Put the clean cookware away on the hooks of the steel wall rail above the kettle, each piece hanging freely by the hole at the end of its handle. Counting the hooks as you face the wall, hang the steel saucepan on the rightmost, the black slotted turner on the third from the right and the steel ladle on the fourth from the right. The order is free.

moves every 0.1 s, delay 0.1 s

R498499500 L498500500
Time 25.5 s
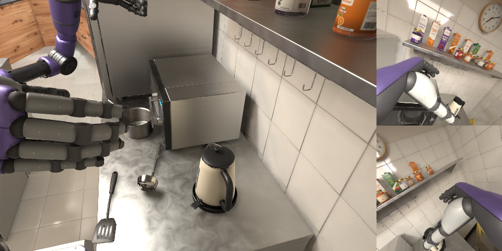C536 R449566357560540569578488439168t526482716i537682718m507683719r478684713l451681680e393585219 L431554520541549423409514460168t526518716i537318718m507317719r478316713l451319680e321633585

hold
Ri501500500m501500500r500482502l500496502
R498499499i503500500m502500500r501428488l503461511
Ri504500500m503500500r503398448l510407492
Rm503500500r504414407l513395443
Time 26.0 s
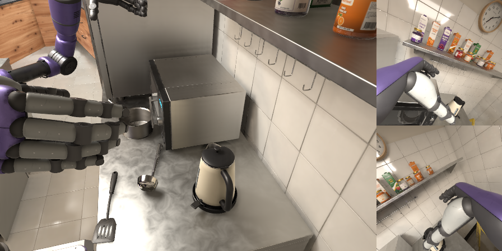C536 R449566357560541569578488439168t526482716i538682718m508683719r478655714l452669685e393586219 L431554520541549423409514460168t526518716i537318718m507317719r478316713l451319680e320633585

Rr503462421l509434421
Rr502493459l502483439
Rl500501477
R499499500t500501500i501498501m500499500r501500497l501502491
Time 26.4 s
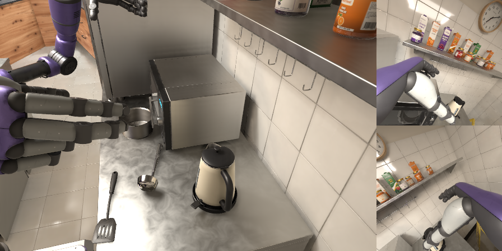C536 R449566357560541569578489439168t526481716i541682718m511683719r482570621l463565621e393586219 L431554520541549423409514460168t526518716i537318718m507317719r478316713l451319680e320633585

R504506505502501504500t500509502i501488501m500491500l501501495
R513518514505503511500t500514502i500485501m500488500
R520526520507504516500t500514501i500489500m500488500 L499499500
R523529522508505517500i500490499m500488500
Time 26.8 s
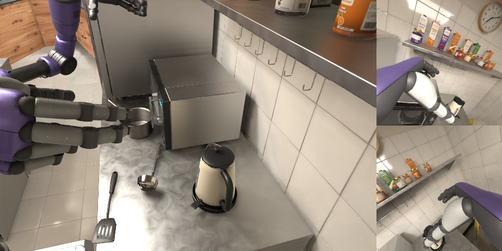C536 R451570359558543570578497437158t526488718i542670720m511675719r483570616l463568605e396585222 L430554519541549423409514460168t526518716i537318718m507317719r478316713l451319680e320633585

R520528520507505516500i500489500m500488500
R517527518506506516500i500489500m500488500
R516527518506507516500t500503498i500495500m500488500e522506528
R516529518506507516500t500510500i500496500m500495500e520507527
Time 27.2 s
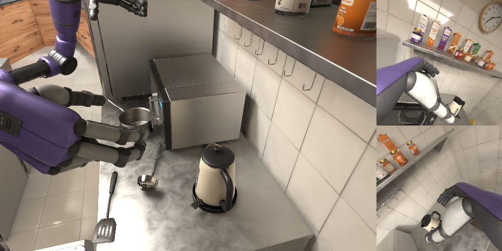C536 R460583368551549570570524432134t526498718i541657720m511660719r483570616l463568605e406587234 L431554519541549423409514460168t526518716i537318718m507317719r478316713l451319680e320633585

R514530518505507516500t500512500i500495500m500495500e520508528
R512530517505508515500t500511500m500497500e514499525
R511530517504509515500t500502500m500496500r499501499l500501499e512496524
R509529516504509515500t500510500i500493500m500492499r500501495l501501496e515504526
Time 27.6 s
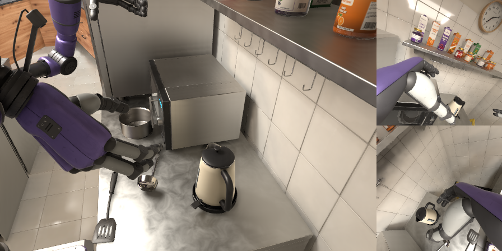C536 R467598376546555569552546428115t527510718i541651719m511652719r483570616l463568605e412586244 L431554520541549423409514460168t526518716i537318718m507317719r478316713l451319680e320633585

R508529516504509515500t500502500i500499500m500499500r500500499l501500500e514502527
R508530515503510514500t500511500i500496500m500496500r500500498l501500498e511497525
R506529515503511514500t500498500i500504500m500504501r500500503l500500502e512500527
R504529515502511514500i500503500
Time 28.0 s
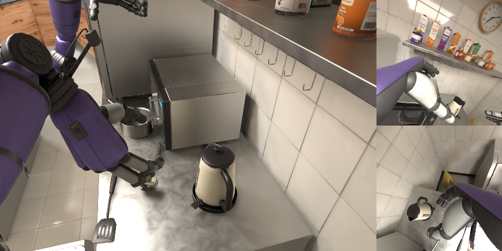C536 R472612384543561566528561425105t527516718i541647720m511648719r483570614l463568603e416584253 L431554520541549423409514460168t526518716i537318718m507317719r478316713l451319680e320633585

R504530514502511514500
R504530514502511514500e511503528
R502530514501512513500e508498526
R500526513501512512500e510503529
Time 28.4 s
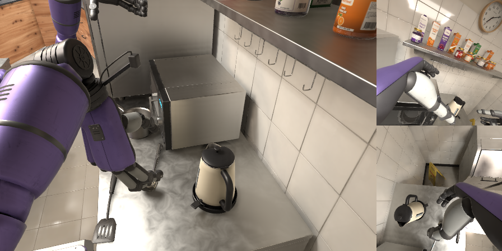C536 R474627390540569560499566425109t526514718i541650720m511650720r483570616l463569604e420584264 L431554520541549423409514460168t526518716i537318718m507317719r478316713l451319680e320633585

R498525513501512512500e513512532
R499524513500513512500e513514533
R499522513500513512500e509505532
R497518513500513511500e506498532
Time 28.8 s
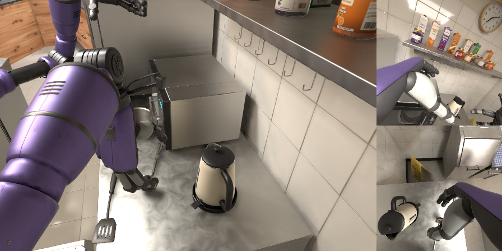C536 R474639395538577552470563429110t526514718i541650720m511650720r483570616l463569604e424585275 L431554520541549423409514460168t526518716i537318718m507317719r478316713l451319680e320633585

R495516512499514510500e506501533
R495515513499514510500
R495517513498514510500
R495517513498514510500
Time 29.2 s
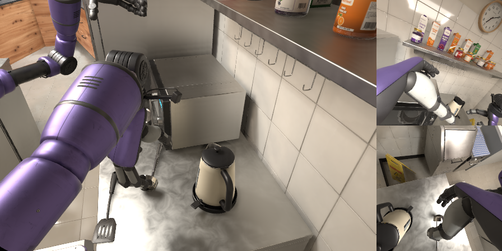C536 R473647400534584542444554437110t526514718i541650720m511650720r483570616l463569604e426584287 L431554520541549423409514460168t526518716i537318718m507317719r478316713l451319680e321633585

R494517513498514509500
R493517513498515508500
R492518514498515508500
R492519514497515508500
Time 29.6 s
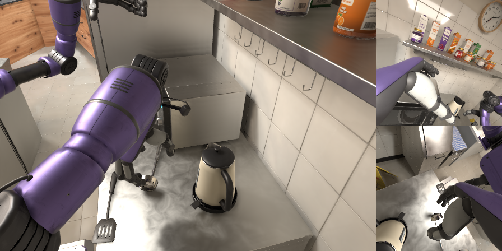C536 R471655405528591530423540451110t526514718i541650720m511650720r483570616l463569604e428588300 L431554520541549423409514460168t526518716i537318718m507317719r478316713l451319680e321633585

R492519514497515508500
R491520515497515507500
R491520516496515507500
R491521516496515507500
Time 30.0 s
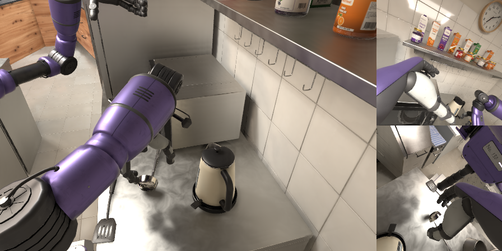C536 R467665411521596518408525469110t527514718i541650720m511650720r483570616l463569604e429594311 L431554520541549423409514460168t526518716i537318718m507317719r478316713l451319680e321633585

R491521517496516506500
R490521518496516506500
R489521518496515506500
R490521518496515505500
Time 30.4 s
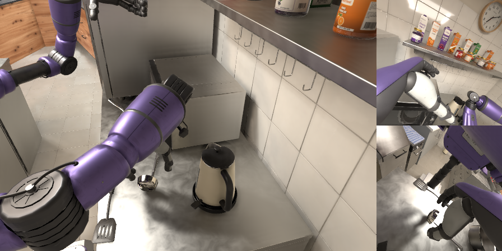C536 R464673417512599506401513489110t527514718i541650720m511650720r483570616l463569604e429602323 L431554520541549423409514460168t526518716i537318718m507317719r478316713l451319680e321633585

R492516513498511503500
R495507505500505501500
R498500499
hold
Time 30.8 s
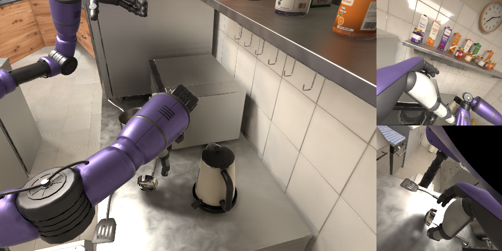C536 R460681424504600497400504509110t526514718i541650720m511650720r483570616l463569604e429608330 L431554520541549423409513460168t526518716i537318718m507317719r478316713l451319680e321633585

R499498499
hold
hold
R498498499
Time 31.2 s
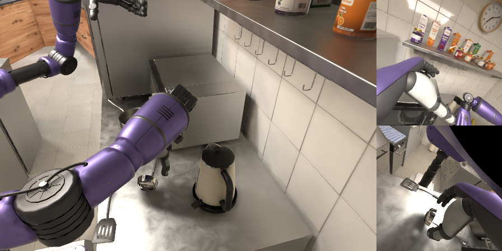C536 R460681424505600499400505508110t526514718i541650720m511650720r483570616l463569604e429607328 L431554520541549423409514460168t526518716i537318718m507317719r478316713l451319680e321633585

hold
hold
hold
R496510499
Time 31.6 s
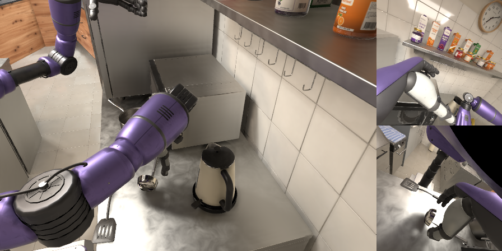C536 R460681423505600499400505508110t526514718i541650720m511650720r483570616l463569604e429607328 L431554520541549423409514460168t526518716i537318718m507317719r478316713l451319680e321633585

R494520499
R494523499
R494519499
R494515499
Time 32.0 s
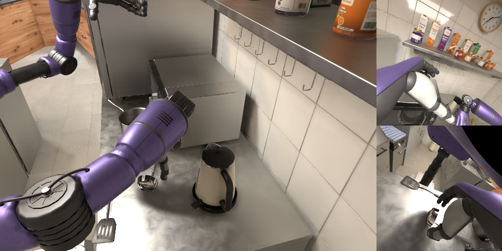C536 R458688423505600499400505508110t526514718i541650720m511650720r483570616l463569604e430610327 L431554520541549423409514460168t526518716i537318718m507317719r478316713l451319680e321633585

R495514499
R496513499
R496512499501500500500
R491505500
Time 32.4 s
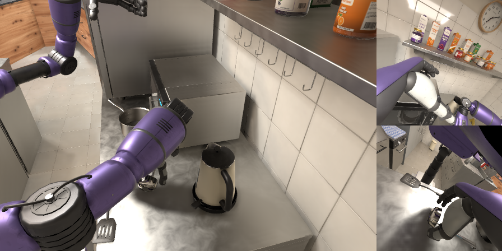C536 R457695423505600499400505508110t526514718i541650720m511650720r483570616l463569604e431614325 L431554520541549423409514460168t526518716i537318718m507317719r478316713l451319680e321633585

R486496500
R484489501
R485487501
R486488501e498498508
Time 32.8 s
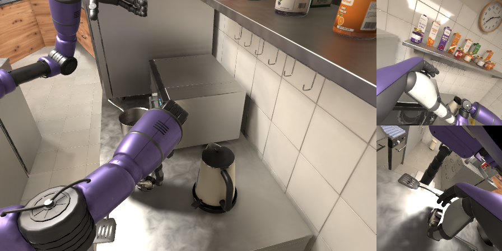C536 R452695424506600499401506508110t526514718i541650720m511650720r483570616l463569604e431613322 L431554520541549423409514460168t526518716i537318718m507317719r478316713l451319680e321633585

R487490500
R486489500
R485490500
R485491501
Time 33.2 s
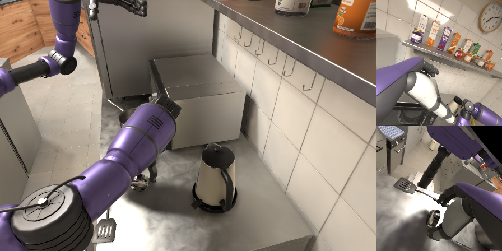C536 R447691424506600499401506508110t526514718i541650720m511650720r483570616l463569604e431610320 L431554520541549423409514460168t526518716i537318718m507317719r478316713l451319680e320633585

R484491501
R484492501
R484492501
R484493501
